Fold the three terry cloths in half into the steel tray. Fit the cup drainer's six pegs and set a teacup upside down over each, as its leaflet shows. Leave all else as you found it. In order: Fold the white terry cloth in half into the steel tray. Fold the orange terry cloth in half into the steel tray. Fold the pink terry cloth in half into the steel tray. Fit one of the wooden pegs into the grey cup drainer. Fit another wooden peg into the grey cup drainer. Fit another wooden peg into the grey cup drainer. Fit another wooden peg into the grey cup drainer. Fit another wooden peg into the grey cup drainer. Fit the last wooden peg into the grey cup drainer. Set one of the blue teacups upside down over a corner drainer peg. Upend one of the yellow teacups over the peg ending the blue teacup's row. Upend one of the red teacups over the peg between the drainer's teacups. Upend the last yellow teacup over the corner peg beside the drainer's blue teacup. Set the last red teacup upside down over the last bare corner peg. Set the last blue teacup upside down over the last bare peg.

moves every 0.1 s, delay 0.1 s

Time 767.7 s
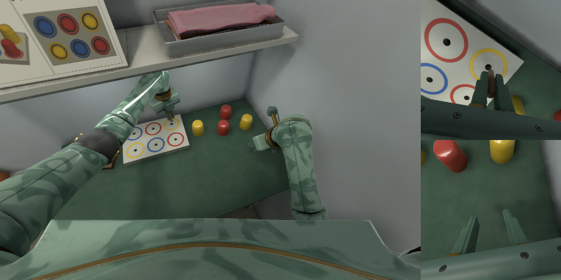C558 R545629325485591539594501535040e568613241 L454635362500600500577500564011e432582293 E500558

hold
L499501499
L498502498
L497503498
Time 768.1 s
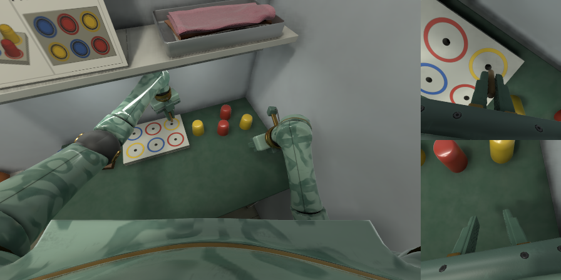C558 R545629325485591539594501535040e568613241 L454635362500600500577500564011e432582293 E500558

L497504498500499501500
L498506498
L499506499
L499504499
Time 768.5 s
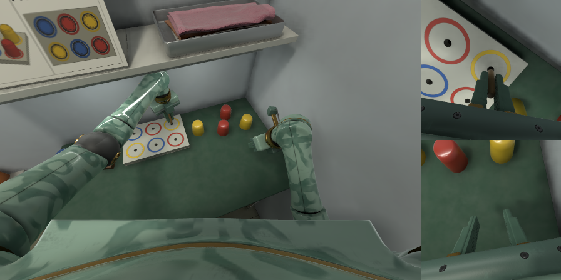C558 R545629325485591539594501535040e568613241 L453637361500600500576500565011e431583293 E500558

L500502500
L500501500
hold
L500500499
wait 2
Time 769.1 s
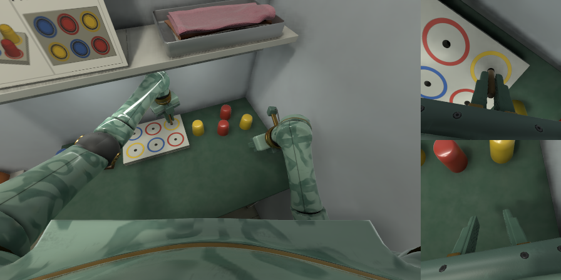C558 R545629325485591539594501535040e568613241 L453639361499600500576500565011e431583292 E500558

hold
L500500500
L500502500
L500503500
L500503499
L500503499
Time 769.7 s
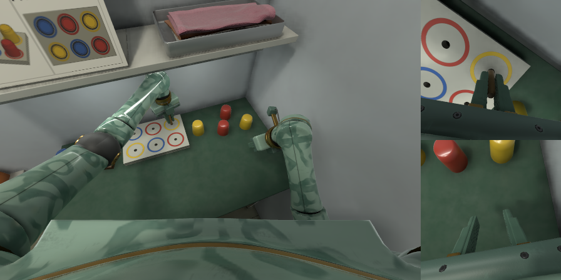C558 R545629325485591539594501535040e568613241 L453640361499600500576500565011e432583292 E500558

L500503500
L500503500
L500503500
L500503499
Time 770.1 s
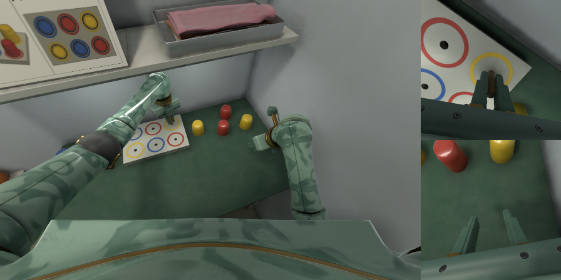C558 R545629325485591539594501535040e568613241 L453641361499600500576501565011e432583292 E500558

L500503499
L500503500
L500503500
L500503500
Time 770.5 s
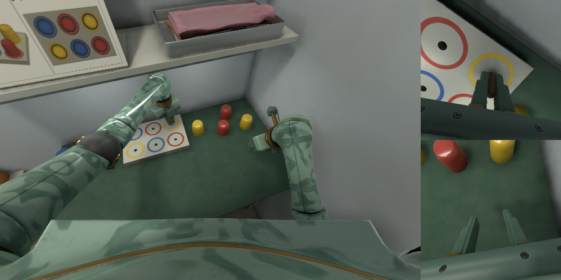C558 R545629325485591539594501535040e568613241 L453643361499600500576501565011e432583292 E500558

L500503500
L500503499
L500503499
hold
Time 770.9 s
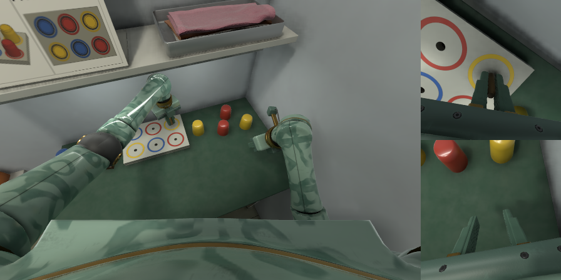C558 R545629325485591539594501535040e568613241 L453644361499600500576500565011e432583293 E500558

L500504499
hold
L500503499
hold
L499503499
hold
L499503500
L500503500
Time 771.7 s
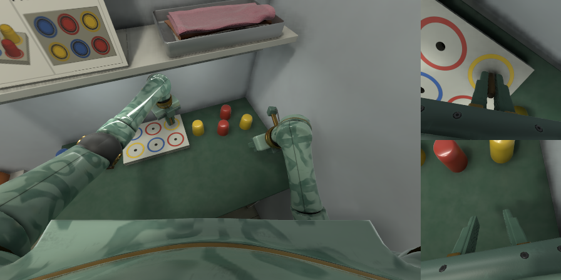C558 R545629325485591539594501535040e568613241 L453644361500600500576500565011e432583293 E500558

L501503500
hold
L501503499
L501503498
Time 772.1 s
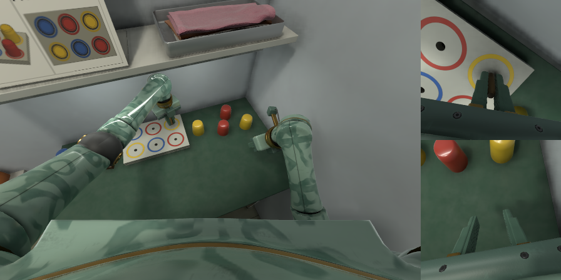C558 R545629325485591539594501535040e568613242 L453644362499600500576501565011e433583293 E500558

hold
L501503497
L500503497
L499503497
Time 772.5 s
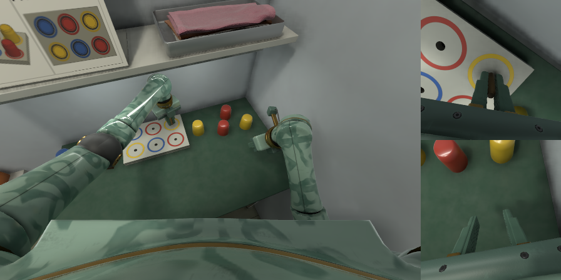C558 R545629325485591539594501535040e568613241 L453644361499600501576500565011e432584292 E500558

hold
L498504497
L497503498
hold
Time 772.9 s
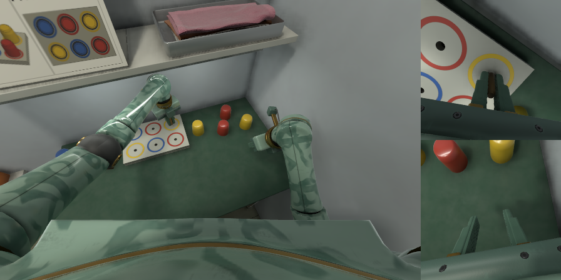C558 R545629325485591539594501535040e568613241 L453644361500600501576500565011e432584292 E500558

L497504499
L496504499
L496504500
L497503501
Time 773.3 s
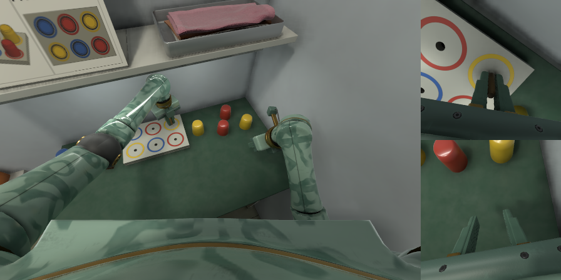C558 R545629325485591539594501535040e567613242 L452644361501600500576499565011e432584292 E500558

L498503502500500501500
hold
L499504501
L500503501
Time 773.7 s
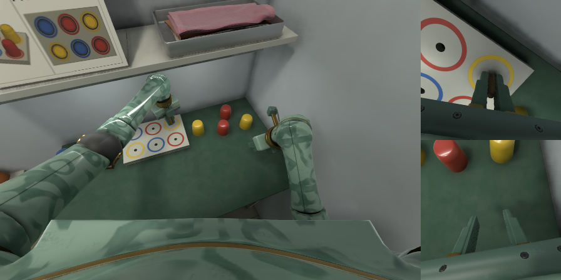C558 R545629325485591539594501535040e568613242 L452644362500600500576500565011e433583293 E500558

L501503501
L502503501
L503503500
L503503499
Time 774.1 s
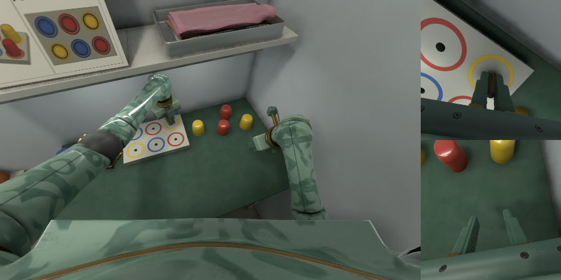C558 R545629325485591539594501535040e568613242 L453644362499600499576501565011e433583293 E500558

L504503499
L504503498
L503502497
L504503496
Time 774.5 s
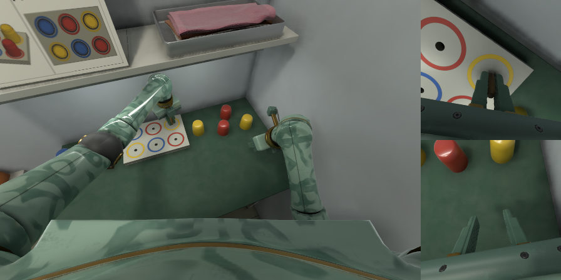C558 R545629325485591539594501535040e568613241 L453644362499600500576501565011e433583293 E500558

L504503495
L503503495
L502503495
L501503496
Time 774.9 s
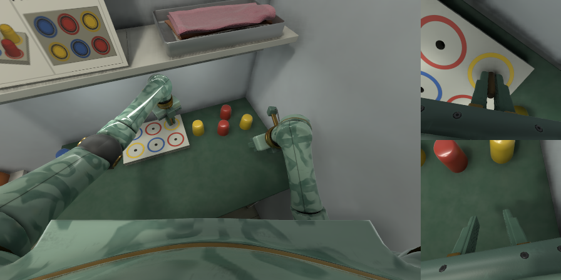C558 R545629325485591539594501535040e568613241 L453644361499600501576500565011e432584292 E500558

L500503495
hold
L499504497
L499504498
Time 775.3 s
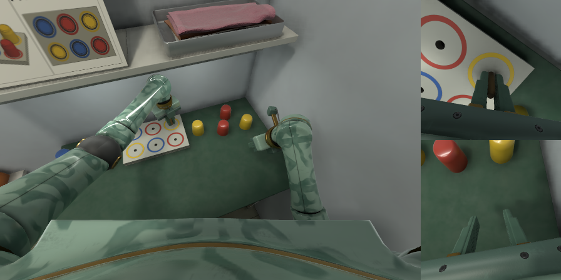C558 R545629325485591539594501535040e568613241 L453644361500600502576499565011e432585291 E500558

L499504500
hold
R500500500 L498504501
L498503501
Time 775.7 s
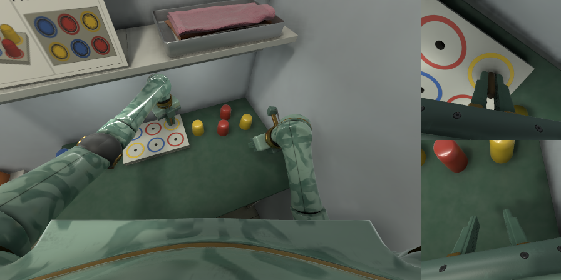C558 R545629325485591539594501535040e568613242 L453644361500600500576500565011e432584292 E500558

hold
L498503500
hold
L497503501
L496503501
